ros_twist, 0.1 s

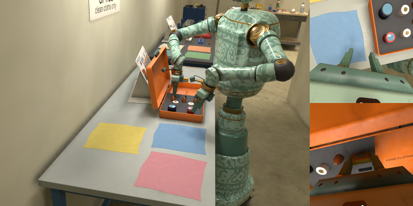R 373 -82 60, 0 0 -100, -39 -92 0, 50. L 374 295 125, 23 -25 -94, -73 -68 0, 48. Base. Camera 901 1540 726, -22 -89 -40, -97 22 5

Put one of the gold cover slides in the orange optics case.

right_twist: {linear: {x: 0.000, y: 0.000, z: -0.031}, angular: {x: 0.00, y: 0.00, z: 0.00}}
right_gripper: {position: 0.040}
left_twist: {linear: {x: 0.000, y: 0.000, z: 0.000}, angular: {x: 0.00, y: 0.00, z: 0.00}}
left_gripper: {position: 0.048}
cmd_vel: {linear: {x: 0.000, y: 0.000}, angular: {z: 0.00}}
